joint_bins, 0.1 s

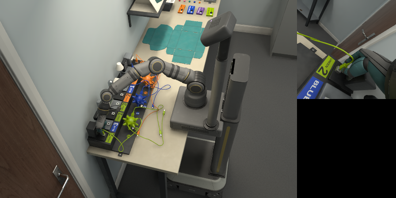R joints -6 54 41 67 -1 40 -57, 517 367 117, 4 6 -100, 15 99 6, 0, tips 10 34 103, 15 52 107, 6 38 53. Torso joints 573. Base. Camera -69 1160 1491, 22 -60 -77, -96 -27 -7

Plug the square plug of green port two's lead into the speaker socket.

128 126 127 131 128 126 130 0 128 131 126 129 125 126 128 128 128 128 128 128 128
